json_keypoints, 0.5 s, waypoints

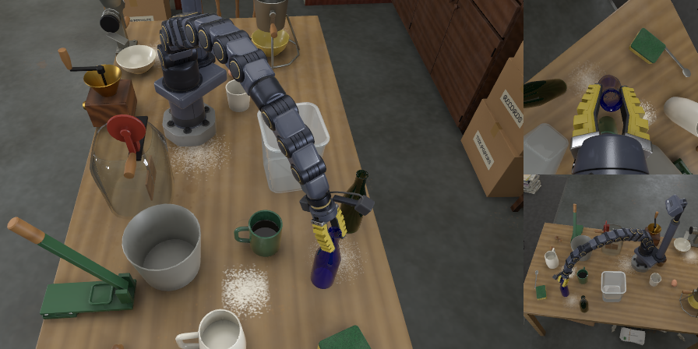R 612 -142 190, 44 2 -90, 6 -100 0, 23. Camera 796 -569 915, -42 48 -77, 75 66 0
{"arm": {"points": [559.6, -144.8, 298.1, 611.3, -120.6, 190.3, 613.7, -163.6, 190.4]}}

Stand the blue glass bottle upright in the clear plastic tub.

{"arm": {"points": [540.1, -139.8, 464.3, 590.0, -117.7, 356.7, 594.6, -142.5, 356.8]}}
